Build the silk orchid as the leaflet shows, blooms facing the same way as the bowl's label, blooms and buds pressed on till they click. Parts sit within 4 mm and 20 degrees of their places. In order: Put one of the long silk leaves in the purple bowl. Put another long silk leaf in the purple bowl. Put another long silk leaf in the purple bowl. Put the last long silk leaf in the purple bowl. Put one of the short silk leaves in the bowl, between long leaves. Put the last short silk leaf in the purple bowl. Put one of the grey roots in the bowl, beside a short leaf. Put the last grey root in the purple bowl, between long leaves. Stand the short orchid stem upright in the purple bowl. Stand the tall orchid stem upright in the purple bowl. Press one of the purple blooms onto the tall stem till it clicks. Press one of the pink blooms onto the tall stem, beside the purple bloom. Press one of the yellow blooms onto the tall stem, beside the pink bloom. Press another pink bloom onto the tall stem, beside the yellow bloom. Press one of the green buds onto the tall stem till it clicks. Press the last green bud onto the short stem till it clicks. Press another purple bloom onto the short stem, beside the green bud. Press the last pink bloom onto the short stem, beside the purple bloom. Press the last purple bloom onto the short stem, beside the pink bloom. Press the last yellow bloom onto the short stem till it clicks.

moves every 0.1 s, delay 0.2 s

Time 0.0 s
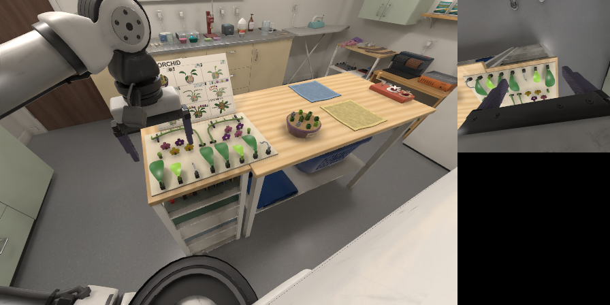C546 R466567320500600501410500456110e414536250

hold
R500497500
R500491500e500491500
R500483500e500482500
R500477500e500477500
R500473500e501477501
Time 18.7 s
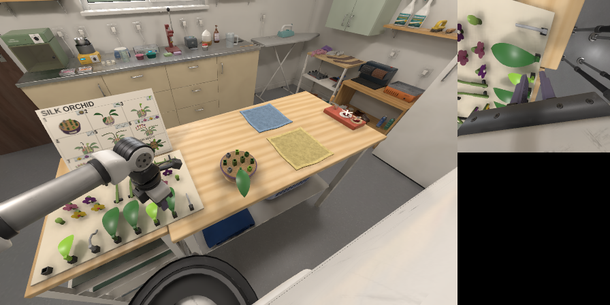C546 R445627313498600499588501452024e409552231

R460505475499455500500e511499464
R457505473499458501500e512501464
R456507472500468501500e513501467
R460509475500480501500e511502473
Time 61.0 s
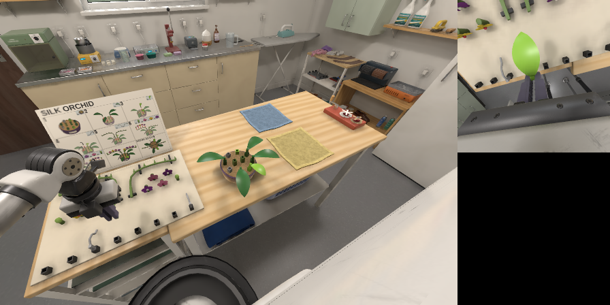C546 R424621312499600499594501534007e408564220

R551493541501506499500
R551492541500505499500
R551492541500505500500
R551492542501506500500
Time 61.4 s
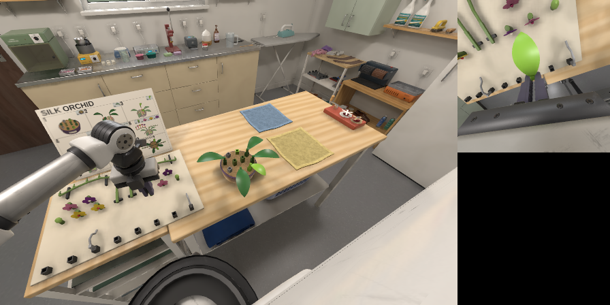C546 R444618327500600499596501527007e406561246

R551493542501506499500
R551493541501506499500
R551493541501506500500
R551493542502506500500
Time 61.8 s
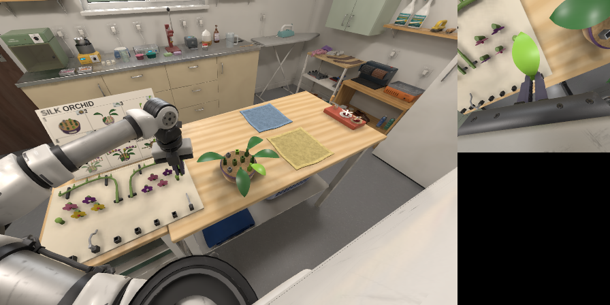C546 R467615345500600500598500518007e411557274

R551496542502505500500
R551499542501505500500e534504555
R551505542501505500500e538508553
R550511541501504499500
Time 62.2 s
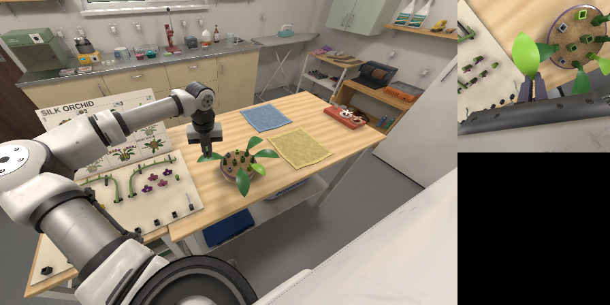C546 R492613365500600501600500509007e425556299

R547515538
R541517533501501500500
R526519522
R511518511
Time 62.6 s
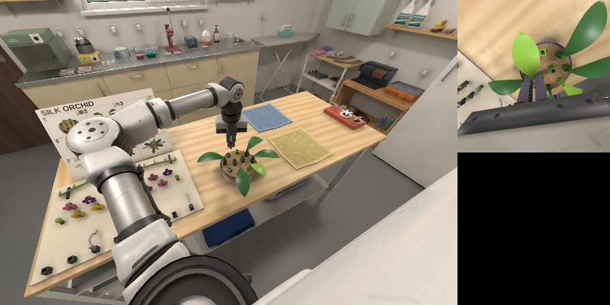C546 R510619379500600501600500506007e443560317

R501511504
hold
hold
R500500499
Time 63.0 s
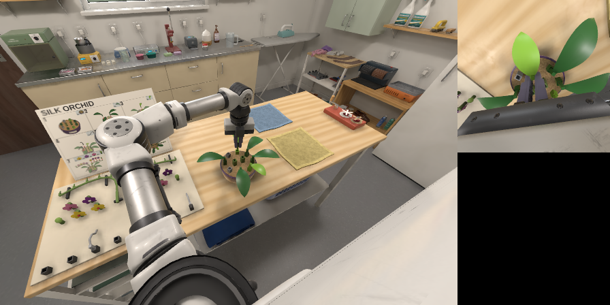C546 R513624382500600501600500506007e446562320

hold
R499502499
R499504499501500501500
R500505500
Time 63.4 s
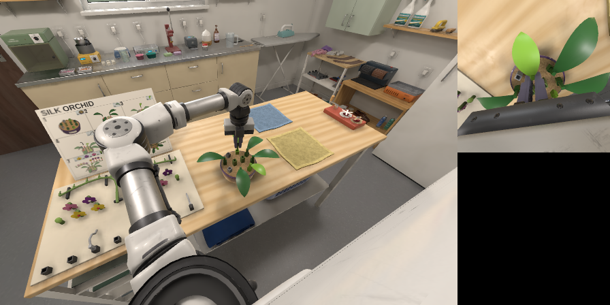C546 R513624381500600502600500506007e445562320

R500504500
R500504500
R500505500
R500505500
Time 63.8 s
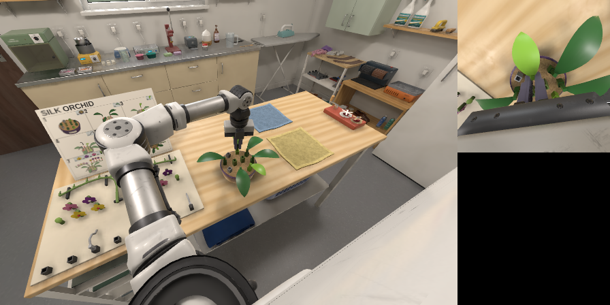C546 R513626381499600502600501506007e445563320

R500506500
R500506500
R500505500
R500505500
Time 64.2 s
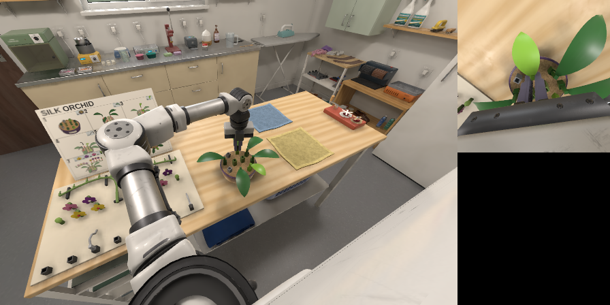C546 R513629381499600502600501506007e445564320

R500505500
R500505500
R500505500
hold
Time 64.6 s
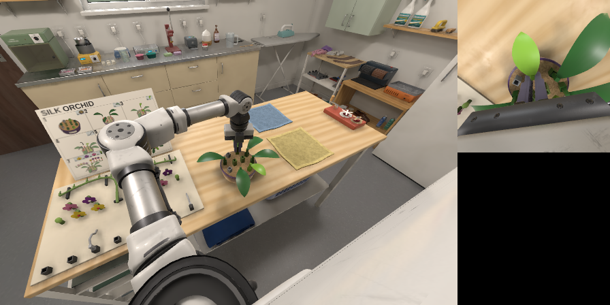C546 R513631381499600502600501506007e445565320

R500502500
hold
hold
R500500500
hold
hold
hold
R500500500500500500517
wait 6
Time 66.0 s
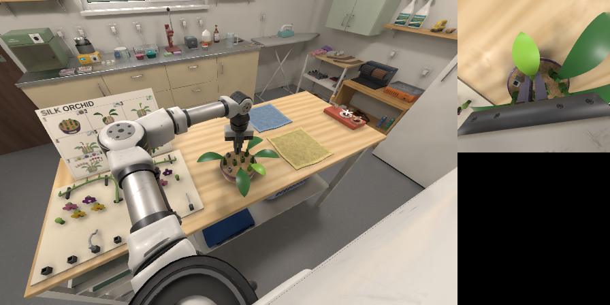C546 R513631381499600502600501506007e445565320

hold
R500497500
R500488500
R497480497
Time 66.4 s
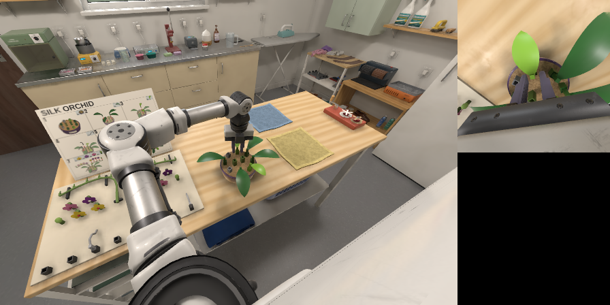C546 R513630381499600502600501506024e445565320

R491477488
R482480477499498500500
R471487463499494500500
R464494453499491500500
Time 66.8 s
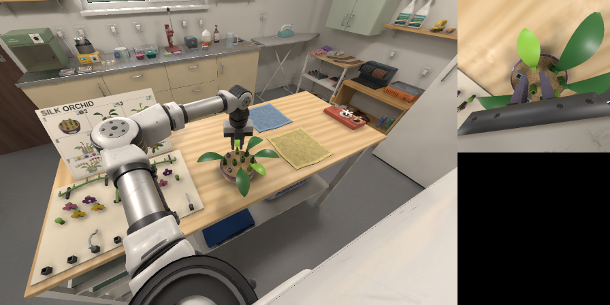C546 R509622376499600502600501507024e440560316

R462499448498489500500
R462504447497488500500
R462509448497488500500
R462513449498488500500e466506446
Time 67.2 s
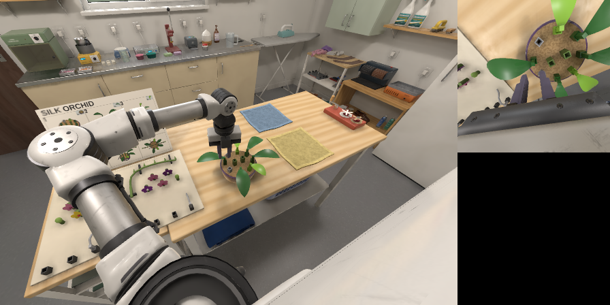C546 R495620358499600501598501520024e423556297

R462515449498488499500e470509443
R463517451498489499500
R466518454498491500500
R472518462498494500500
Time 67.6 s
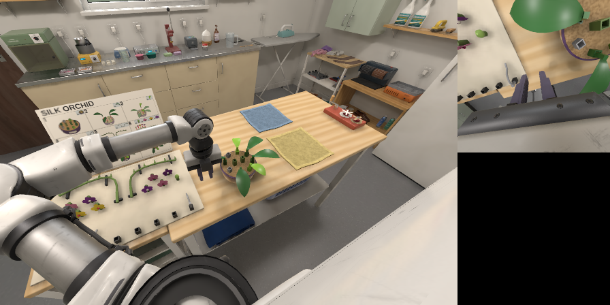C546 R478626336500600499593500537024e410559273

R483518476
R492515489
R498508497
hold
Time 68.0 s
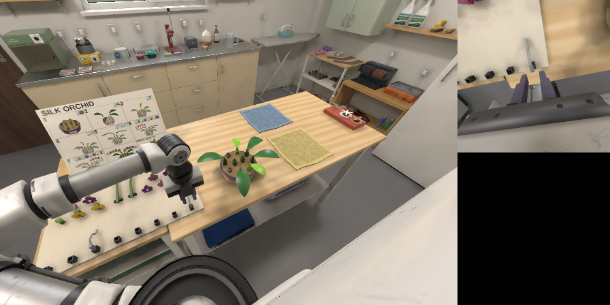C545 R468634323500600497590501543024e406562259

R500500500
hold
R500503501501500500500
R501510503
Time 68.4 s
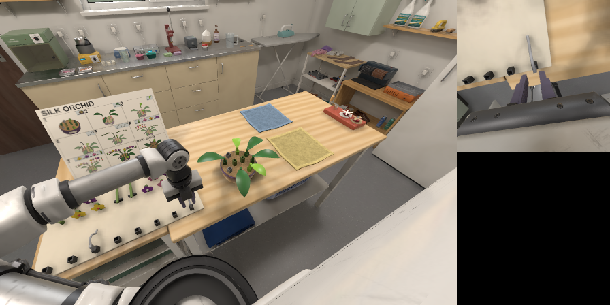C546 R468635322500600497590501543024e406562259

R502515504501500500500
R501517503
R500515501501500500500
R500508500
